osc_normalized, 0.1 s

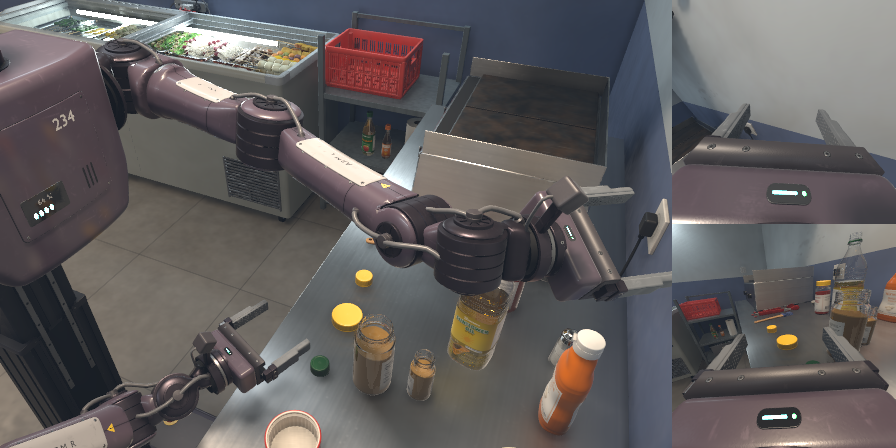R 405 113 1006, 40 92 0, 92 -40 0, 110. L 862 147 1345, 80 60 -7, 54 -76 -36, 96. Camera 725 -379 1693, -32 72 -62, 91 41 1

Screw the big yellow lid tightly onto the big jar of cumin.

[0.000, 0.000, 0.000, 0.000, 0.000, 0.000, -1.00, 0.002, -0.028, -0.025, 0.011, -0.019, -0.023, -0.75]
